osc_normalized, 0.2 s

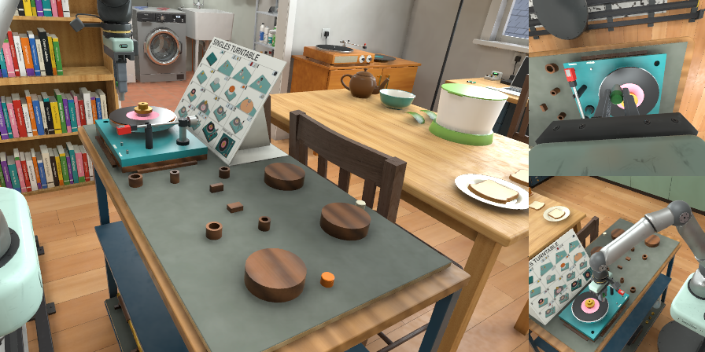R 389 415 984, 0 -1 -100, 0 100 -1, 21. Base. Camera 155 -609 1249, 51 74 -44, 85 -53 8

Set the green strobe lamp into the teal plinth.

[-0.071, 0.363, -0.040, 0.000, 0.000, 0.000, 0.99, 0.000, 0.000, 0.000]
